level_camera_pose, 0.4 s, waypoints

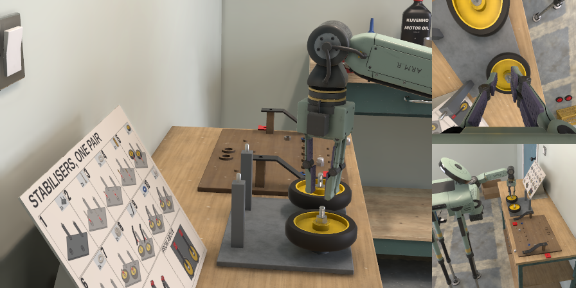R 185 424 1114, -1 100 0, 88 1 -48, 26. Base. Camera 551, 0 30 95, 100 0 0
R546606528499600500588501452026 B500500500

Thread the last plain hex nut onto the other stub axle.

R547604563500600500600500493026
